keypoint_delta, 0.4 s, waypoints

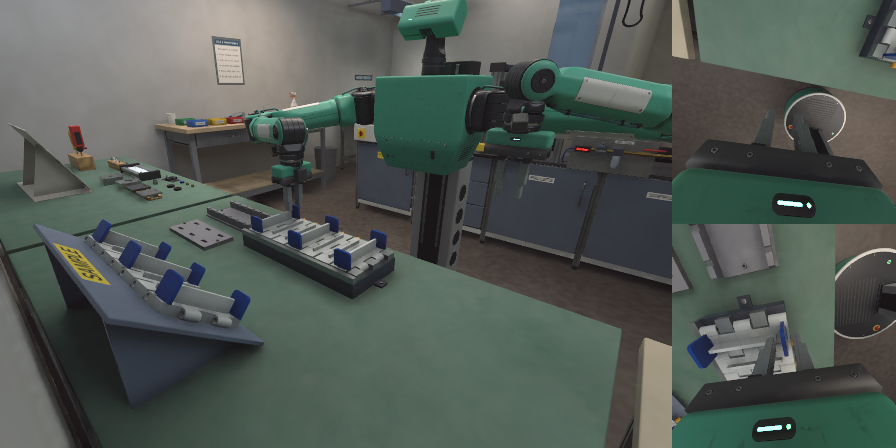R -124 319 927, 0 100 0, 67 0 74, 26. L 356 199 670, 0 100 0, -76 -1 65, 26. Base. Camera 409, 0 38 93, 100 0 0

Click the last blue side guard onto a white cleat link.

R495427510 L500500500 B500500500
